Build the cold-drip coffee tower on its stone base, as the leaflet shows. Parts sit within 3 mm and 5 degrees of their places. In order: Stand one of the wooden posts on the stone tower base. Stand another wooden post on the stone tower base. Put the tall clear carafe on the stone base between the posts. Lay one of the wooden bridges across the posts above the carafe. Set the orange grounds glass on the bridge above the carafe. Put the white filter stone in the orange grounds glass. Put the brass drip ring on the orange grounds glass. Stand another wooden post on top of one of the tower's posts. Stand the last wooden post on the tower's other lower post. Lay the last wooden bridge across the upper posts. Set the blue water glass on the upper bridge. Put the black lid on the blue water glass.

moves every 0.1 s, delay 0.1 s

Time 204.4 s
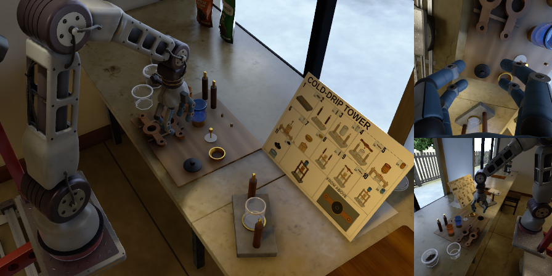C545 R472730500500600500569500572055t519465646i518536647m482535647r482465647e425610444

R466526540500513501500
R467529538501512501500
R471533534501511500500
R475536530501510500500
R482533521500507500500
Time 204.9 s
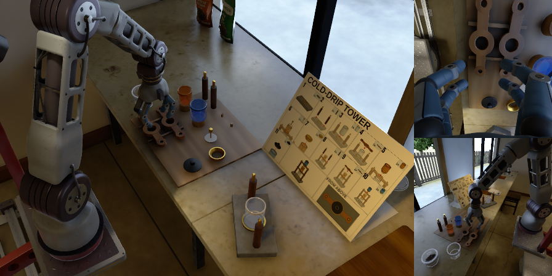C545 R457742519500600500582500557055t519465646i518536647m482535647r482465647e425615461

R490526511
R497514504501501500500
R499505501
R500500500
hold
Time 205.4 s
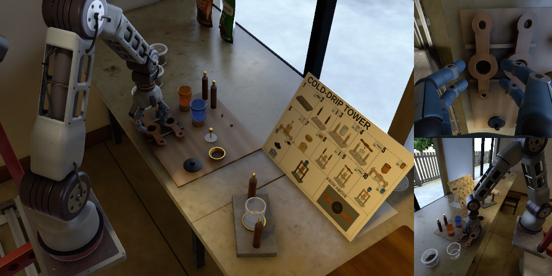C545 R451755526500600500587500550055t519465646i518536647m482535647r482465647e427620471

hold
hold
R500507500
R500515499500500501500
R500519499
R500516499t500501500i500498500m500498500r500502500
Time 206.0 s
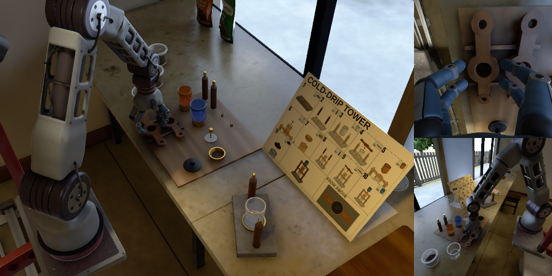C545 R451758526499600500587501550055t519465646i518536647m482535647r482465647e427622473

R500511500t500504500i500495500m500495500r500505500
R500505500
R500501500t500504500i500495500m500495500r500505500
Rt500504500i500495500m500495500r500505500
Rt500501500i500498500m500498500r500502500
Rt500509498i500486496m500486496r500514496
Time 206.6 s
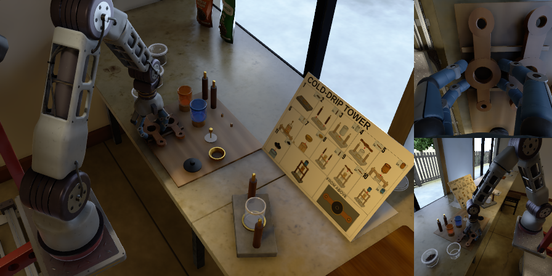C545 R451762526499600500587501550046t519469646i518531647m482531647r482469647e429624476

Rt500518495i500474491m500474491r500526491
Rt500524492i500466487m500466487r500534487
R500499500m500468488
R501491499t499522493i500468489
R503481497500501500500
